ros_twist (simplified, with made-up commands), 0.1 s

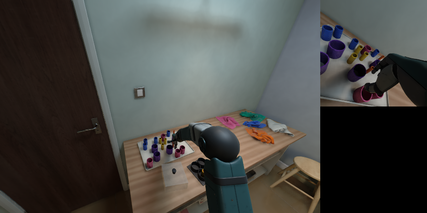R 657 90 885, 1 0 -100, 99 12 1, 21, tips 15 22 124, 15 72 125, 6 43 74. Base. Camera 32 177 1530, 90 4 -44, 4 -100 0

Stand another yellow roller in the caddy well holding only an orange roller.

twist: {linear: {x: 0.153, y: 0.158, z: 0.000}, angular: {x: 0.02, y: -0.01, z: 0.22}}
gripper: {position: 0.021}
thumb: {thumb_x: 0.000, thumb_y: 0.000, thumb_z: 0.000}
index: {index_x: 0.000, index_y: 0.000, index_z: 0.000}
middle: {middle_x: 0.000, middle_y: 0.000, middle_z: 0.000}
cmd_vel: {linear: {x: 0.000, y: 0.000}, angular: {z: 0.00}}
